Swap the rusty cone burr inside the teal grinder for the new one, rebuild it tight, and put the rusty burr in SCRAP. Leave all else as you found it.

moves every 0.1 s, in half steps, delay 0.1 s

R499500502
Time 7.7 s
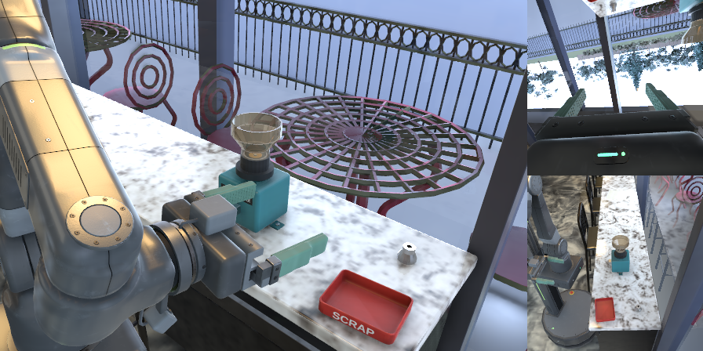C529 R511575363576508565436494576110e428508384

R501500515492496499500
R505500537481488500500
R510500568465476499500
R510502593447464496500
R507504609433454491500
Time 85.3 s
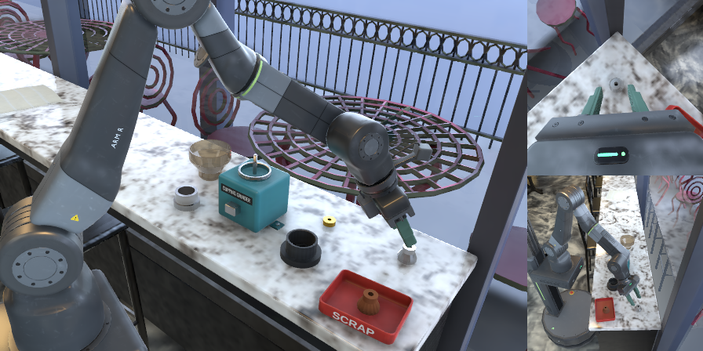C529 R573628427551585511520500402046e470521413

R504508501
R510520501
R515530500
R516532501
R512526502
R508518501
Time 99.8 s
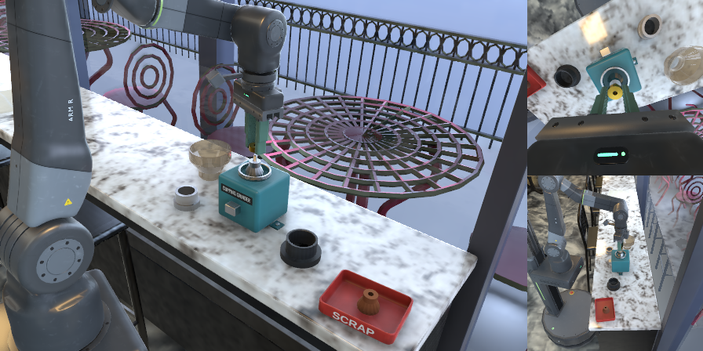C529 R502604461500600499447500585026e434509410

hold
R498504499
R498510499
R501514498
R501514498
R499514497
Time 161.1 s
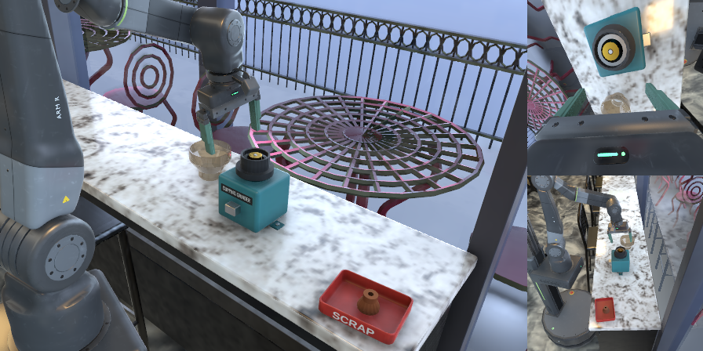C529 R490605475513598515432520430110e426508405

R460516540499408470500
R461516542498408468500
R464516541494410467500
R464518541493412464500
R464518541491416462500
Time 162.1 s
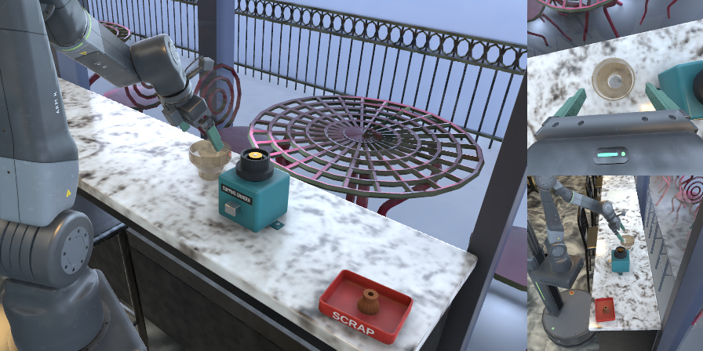C529 R472615495531587537573503432110e423508406

R501508504499492496500
hold
R501500498
hold
hold
hold
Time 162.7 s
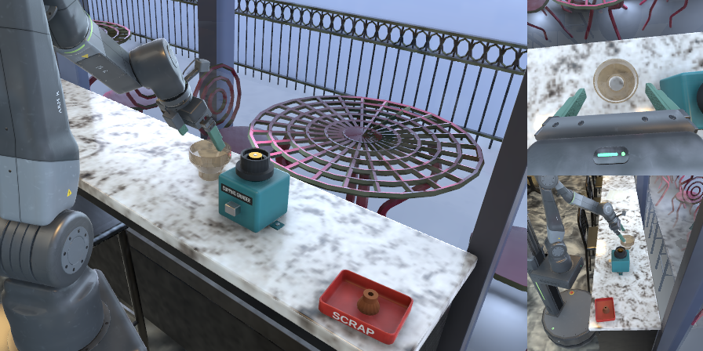C529 R472616496532587538577500436110e424508409

hold
R503498499
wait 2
R501500498
hold
R504506501
R506518506
R513534512
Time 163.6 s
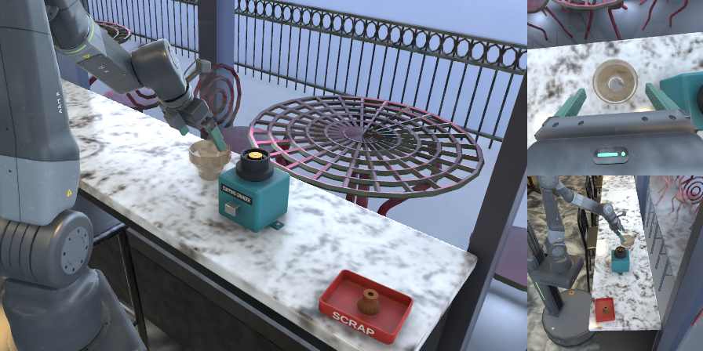C529 R472617497532587539577500436110e424508409

R517548518
R520552521
R519550521
R514540515
R510528509
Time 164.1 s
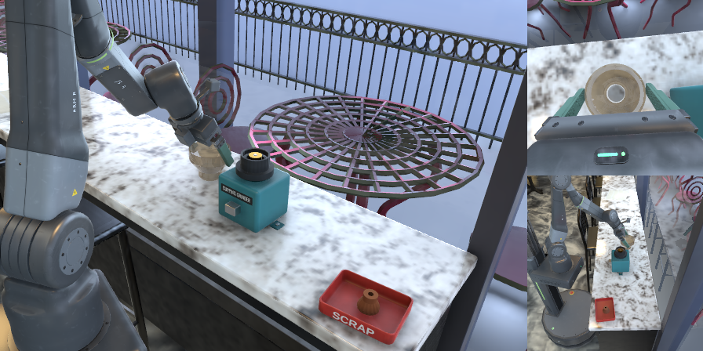C529 R477630502532587538577500436110e428511424

R505514504
R502506501
hold
hold
R501498498500500500487
hold
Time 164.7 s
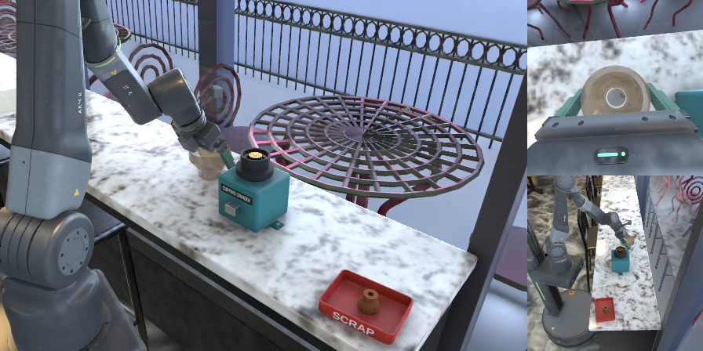C529 R478633503532587538577500436110e431513429

hold
hold
hold
hold
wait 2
R501478498
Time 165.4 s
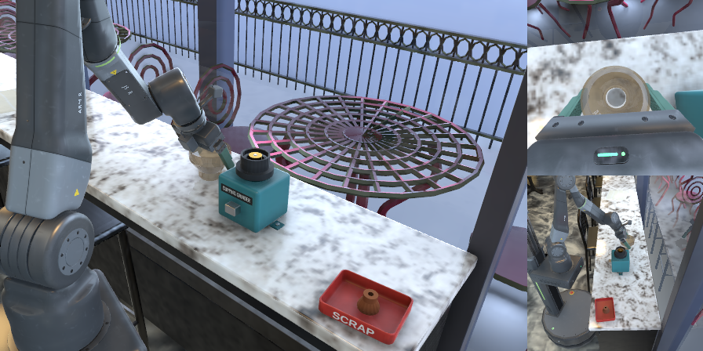C529 R478633503532587538577500436099e431513429

R501456496
R506432489500502500500
R513416479500506500500
R521410467500508500500
R529412455500510500500
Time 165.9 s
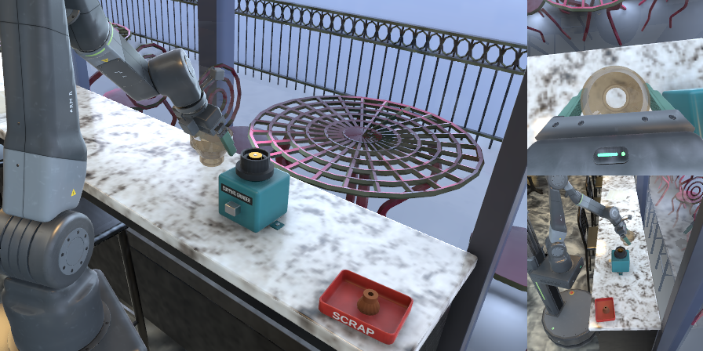C529 R479620501533587538576500435099e427509418

R536418446500510500500
R538426441500510500500
R543434436500510500500
R547442431500510500500
R551452426498508499500
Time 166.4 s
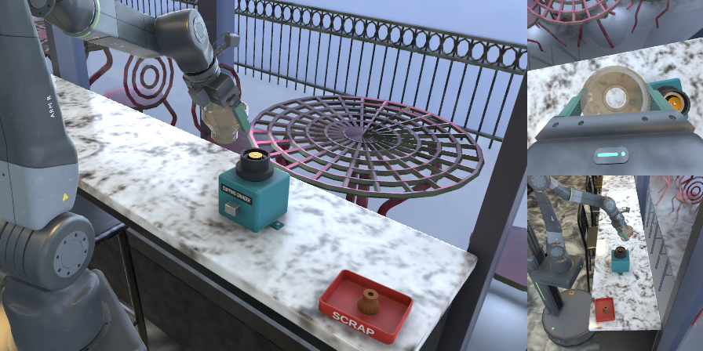C529 R489599487535587535570501428099e422507399

R549464425498508499500
R545480431501508498500
R540492439501508498500
R535504450498506499500
R526510464498504499500
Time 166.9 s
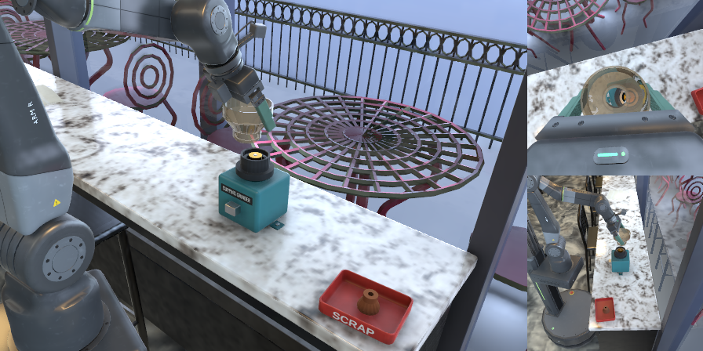C529 R501591469538587533565501424099e417507390

R515516480
R506516489500502500500
R501512496
hold
hold
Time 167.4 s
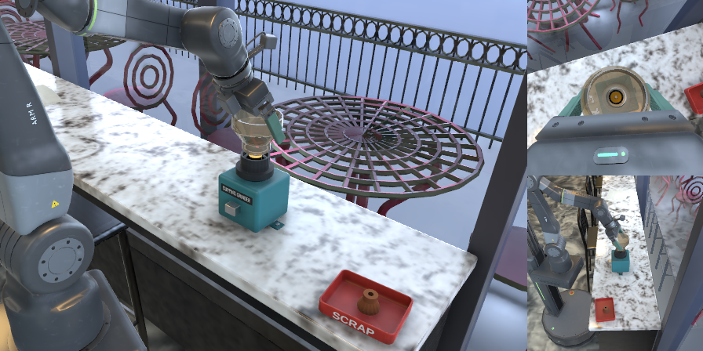C529 R505594463538587531563500422099e417507391

hold
hold
hold
R497500501
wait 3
R500504500
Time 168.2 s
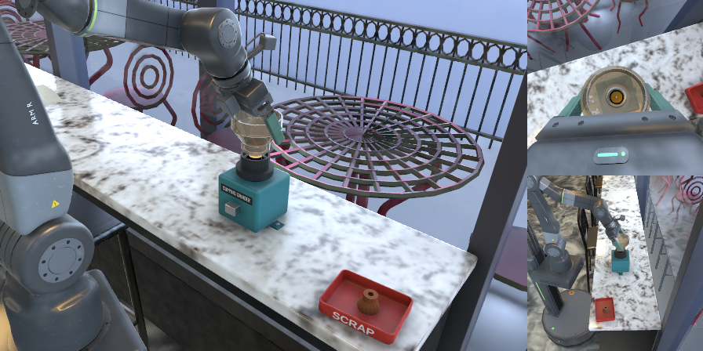C529 R505595464539587531563500422099e417507391

R500510500
R500512500
R501512498
R501510498
R500508500
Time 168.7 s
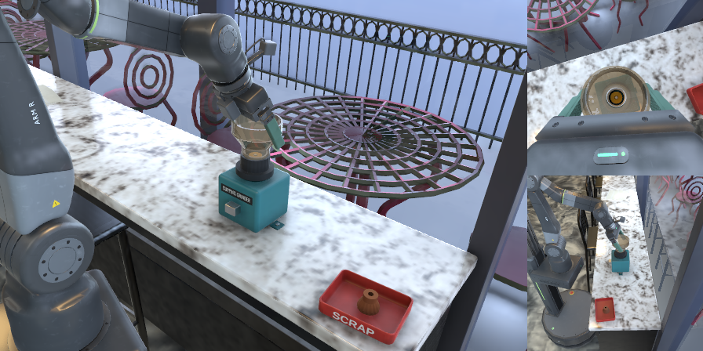C529 R505597464539587531563500422099e418507392

R498504499
R498502499
hold
hold
R500502500500500500511
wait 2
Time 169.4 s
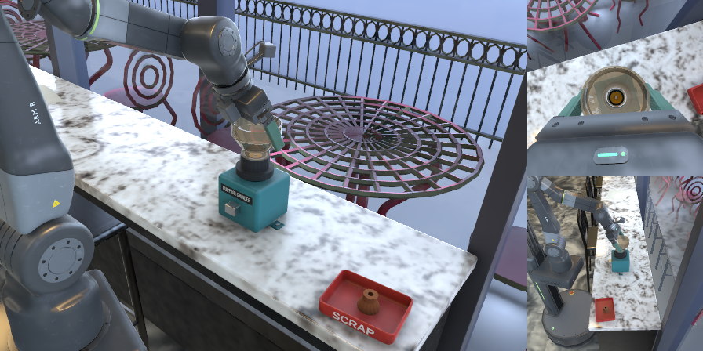C529 R505598464539587531563500422099e418507393

R500500500
hold
hold
R493484496
R488466490
R480448483
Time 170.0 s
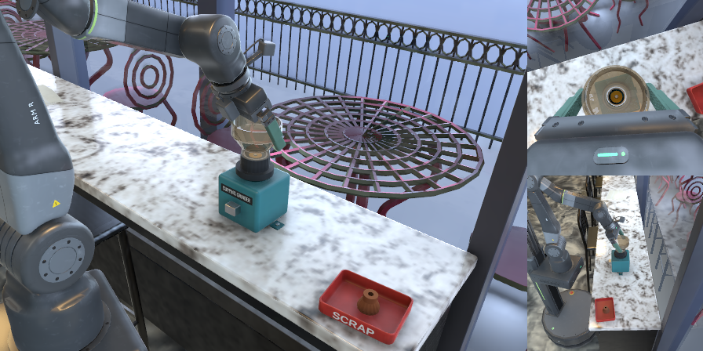C529 R504596463539587531563500422110e418507392

R477436480
R476436482
R480444483
R485458487
R490472493
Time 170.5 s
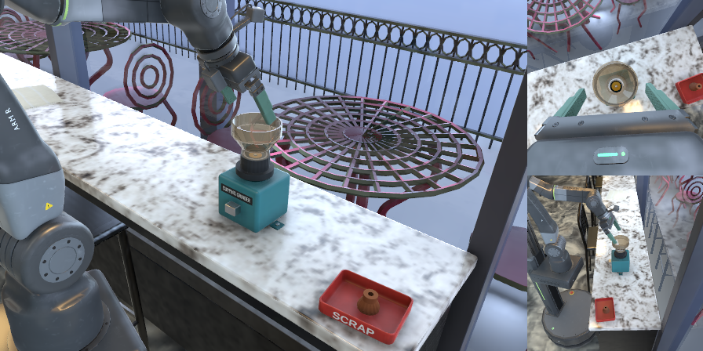C529 R499581459539587532563500422110e410508381

R494486498
hold
hold
hold
hold
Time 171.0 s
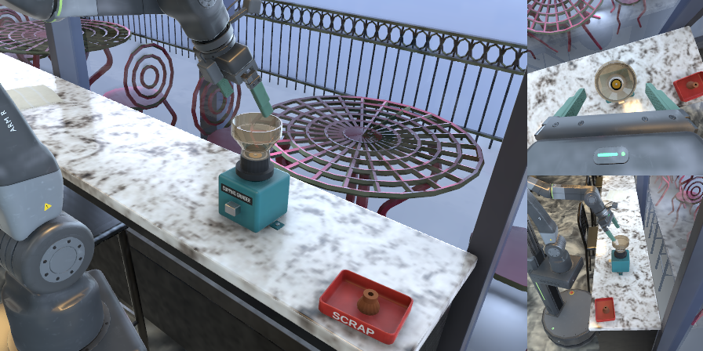C529 R498578458539587531563500422110e408509379

hold
hold
hold
hold
hold
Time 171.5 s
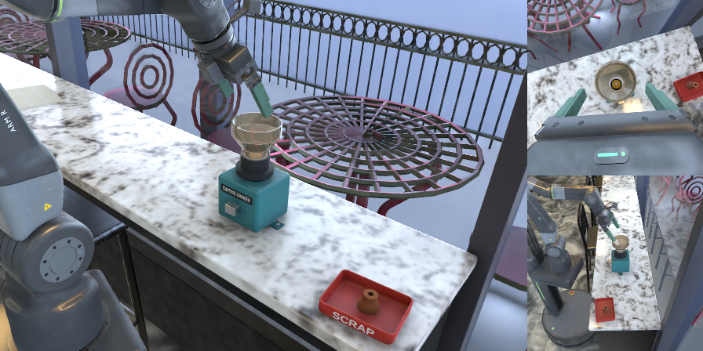C529 R498578458539587531563500422110e408509379

done
